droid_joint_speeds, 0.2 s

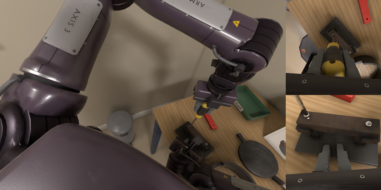R joints 57 25 -117 115 11 -91 -73, 386 -14 884, 73 -6 -68, -8 -100 0, 13. L joints 120 13 -114 102 -69 25 19, 441 18 1083, 0 1 -100, 37 -93 -1, 33. Torso joints 804. Base. Camera 112 44 1506, 48 35 -81, 60 -80 0

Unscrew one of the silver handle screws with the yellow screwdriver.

[0.00, 0.00, 0.00, -0.01, 0.00, 0.00, 0.00, 0.88, -0.10, 0.06, 0.12, 0.02, -0.12, -0.11, 2.00, 1.00, 0.002, 0.000, 0.000, 0.00]
